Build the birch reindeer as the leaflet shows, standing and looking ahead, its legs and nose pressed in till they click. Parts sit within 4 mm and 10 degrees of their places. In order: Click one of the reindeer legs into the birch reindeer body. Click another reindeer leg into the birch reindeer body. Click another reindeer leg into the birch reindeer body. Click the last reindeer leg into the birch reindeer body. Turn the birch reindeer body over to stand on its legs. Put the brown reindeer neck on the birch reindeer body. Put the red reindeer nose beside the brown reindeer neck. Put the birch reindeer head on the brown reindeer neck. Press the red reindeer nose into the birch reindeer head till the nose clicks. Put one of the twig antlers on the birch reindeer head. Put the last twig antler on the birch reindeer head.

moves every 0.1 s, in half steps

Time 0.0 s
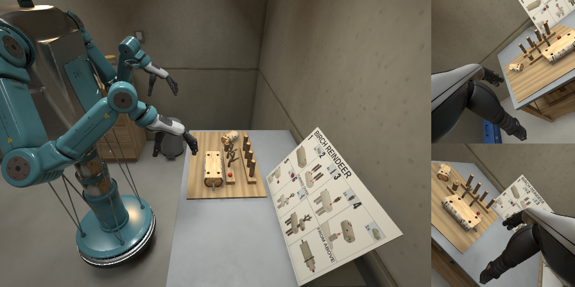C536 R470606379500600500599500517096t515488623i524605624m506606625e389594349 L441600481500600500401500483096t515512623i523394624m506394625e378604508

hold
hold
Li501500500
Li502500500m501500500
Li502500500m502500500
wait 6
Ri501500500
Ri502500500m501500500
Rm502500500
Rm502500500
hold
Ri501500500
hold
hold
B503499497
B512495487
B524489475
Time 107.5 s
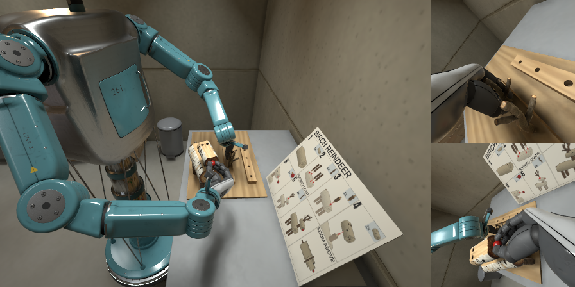C536 R500617376469500595582550527009t515534623i524557624m507559625e425588316 L517658440496600504482503402004t515466625i524447626m507445625e484578470

Lt501492497i499505498m500503498
L500492500t501493498
Rt503515494 L500478500
L500468500500502500500t502492498
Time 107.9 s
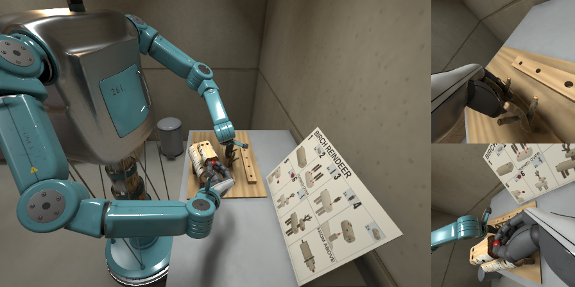C536 R500617376469500595582550527009t516534623i524557624m507559625e425588316 L517656440497600504482503402004t515465624i524447626m507445625e485577470

L498466501500506500500
Rt502517494m499492496 L498468499500514500500
Rt503518494i498491497m499491496 L499468498500524500500
Rt503518493i498490496 L499466498500532500500t502491497i498505498
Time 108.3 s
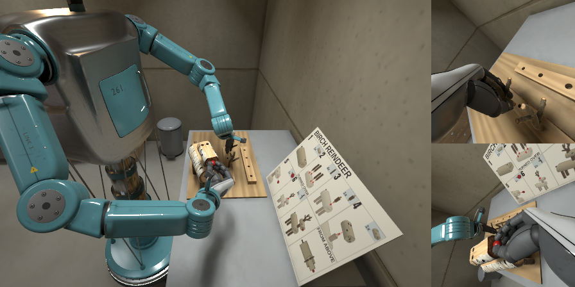C536 R500617376469500595582550527008t516535623i524557625m507559625e425588316 L517649440497600504472503404003t515465624i525447626m507445625e487574475

L497464497500536500500
Rt502517494i498491496 L494464493500538500500t502490497i498506498m499504498
L494464493500538500500e515470523
Rt502516495 L495464491500538500500
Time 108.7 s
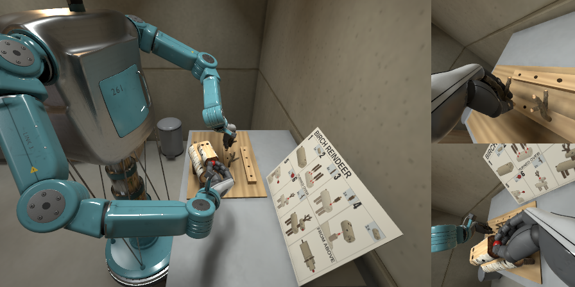C536 R500617376469500595582550527008t516535623i524557624m506559625e425588316 L516641439499600505447503415003t515464624i524447626m506446625e490569481

L493464490500536500500
Rt502515494i498492497m500492496 L492464488500536500500
Rt502515494 L492464486500538500500
L492466486500538500500
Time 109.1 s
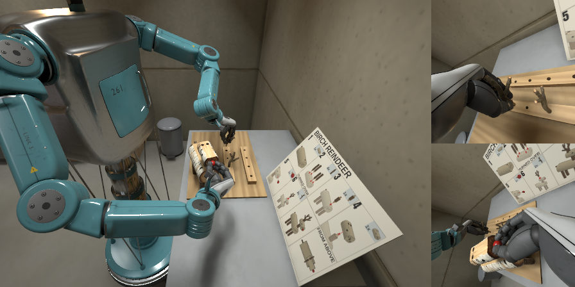C536 R500617376469500595582550527009t516534623i523557624m507559625e425588316 L514633436501600505426504433003t515464624i524447626m506446625e492563485

Rt502516494m499492496 L489468484500538500500
Rt502518494i498491497m499491496 L489468484500538500500e508468514
Rt502519493i498490496 L489468482500538500500e508466514
L489468482498536501500e506470515
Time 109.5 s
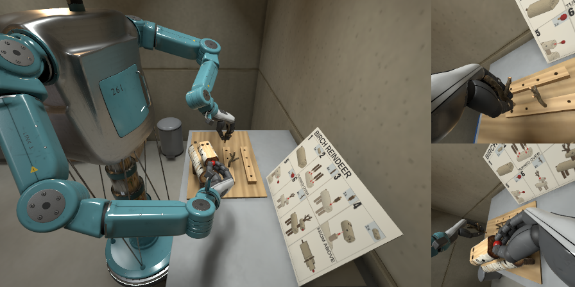C536 R500617376469500595582550527008t516535623i523557625m506559625e425588316 L512626433502600504410504456003t515464624i524447626m506446625e494557488

Rt502518493 L487470483498536501500
Rt502517494i498491497 L488470481500538500500
L488470481500538500500
L488470479500538500500
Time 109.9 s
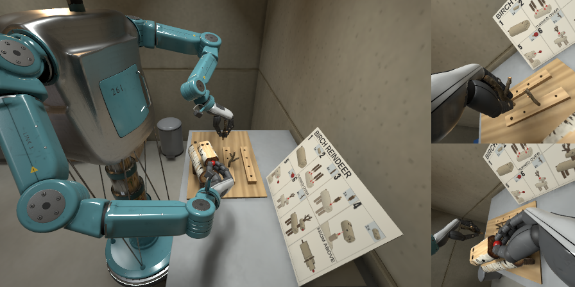C536 R500617376469500595582550527008t516535623i523557625m506559625e425588316 L510620429503600503402504482003t515464624i524447626m506446625e494552492

Rt502515495i498492497m500492496 L486470479498538501500
L486472479498536501500e502470514
Rt502514495 L488474479498536501500
Rm499493497 L485474477500538500500
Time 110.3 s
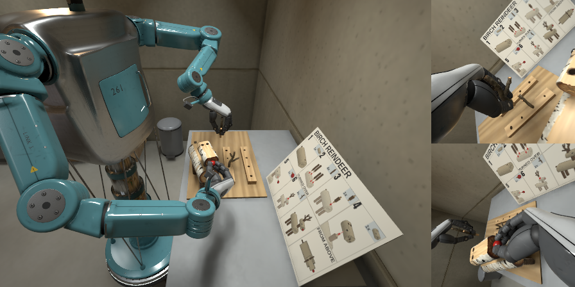C536 R500617376469500595582550527009t516534623i523557625m507559625e425588316 L507614424504600501400504509003t515464624i524447626m506446625e495546495

Ri499493497 L485474477500538500500
L485474477500538500500
L485474475499538502500
Rt502516495i498491497m500492496 L487474475499538502500e499474511
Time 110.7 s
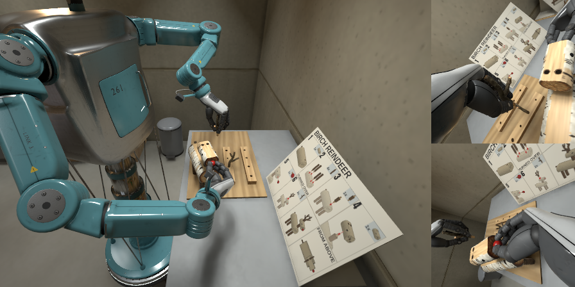C536 R500617376469500595582550527009t516534623i524557625m506559625e425588316 L504609419504600500407504536003t515464624i524447626m506446625e495542497

L485476475498538501500e499472511
L485478475500538500500
L484478473500536500500
L484478473498536501500
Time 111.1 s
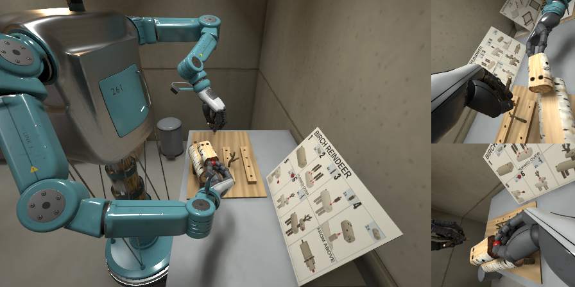C536 R500617376469500595582550527009t516534624i523557625m506559625e425588316 L500604413504600499420504560003t515464624i524447626m506446625e494536498

Rt501514495i498492497m500493497 L484478473498538501500i498507497m500503499
Rt501513495i498493497 L484480473498538501500
L482480472501538502500
Rm500494497 L482482472501538502500e501472489
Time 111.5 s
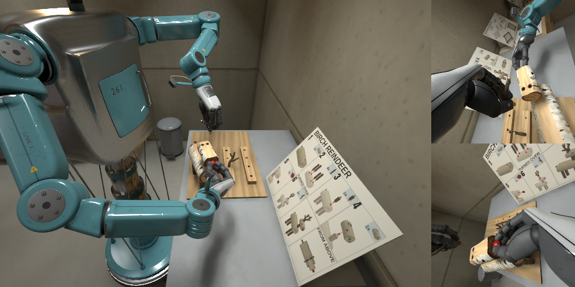C536 R500617376469500595582550527009t515534623i523557625m507559625e425588316 L497599408503600498440504580003t515464624i524447626m506446625e494533498

Rt502515495m499493497 L483484470498538501500e501472489
Rt502517494i499492497m499492496 L483486470498538501500
Ri499491497 L481488470501538502500
Rm500491496 L481496470501536502500
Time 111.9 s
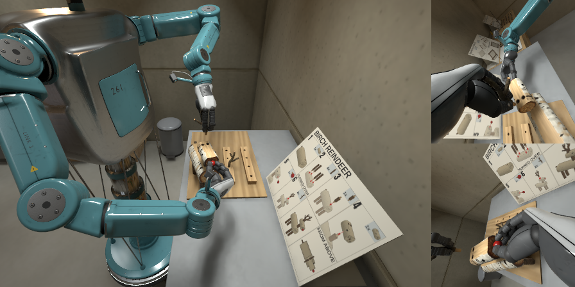C536 R500617376469500595582550527009t516534623i523557625m506559625e425588316 L493596401501600497464503593003t515464624i524447626m506446625e495527495

L484502471500534500500
L486512479500530500500
L492520488498522501500
Rt501516494m499492496 L496518495498514501500
